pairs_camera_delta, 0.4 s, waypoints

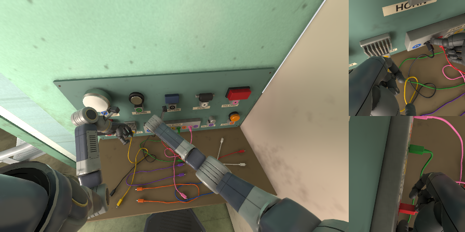R -87 98 788, -48 13 87, 82 43 38, 25, tips 16 19 107, 16 75 107, 7 43 72, -10 41 63, -22 40 56. L -223 124 648, 52 80 30, 3 33 -94, 25, tips 16 -19 106, 17 -75 108, 6 -43 74, -10 -41 66, -22 -39 60. Base. Camera 757, 0 -65 -76

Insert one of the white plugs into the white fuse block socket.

R: position x=+18 y=+14 z=-30 thumb thumb_x=+0 thumb_y=+1 thumb_z=-1 index index_x=+0 index_y=-1 index_z=+0 middle middle_x=+0 middle_y=+0 middle_z=+2 ring ring_x=+0 ring_y=-1 ring_z=+3 little little_x=+1 little_y=+0 little_z=+3 | L: position x=+0 y=+0 z=+0 grip=+1 thumb thumb_x=+0 thumb_y=+0 thumb_z=+0 index index_x=+0 index_y=-1 index_z=+0 middle middle_x=+0 middle_y=+0 middle_z=+0 ring ring_x=+0 ring_y=+0 ring_z=+0 little little_x=+0 little_y=+0 little_z=+0 | base forward=+0 left=+0 turn_left=+0.0
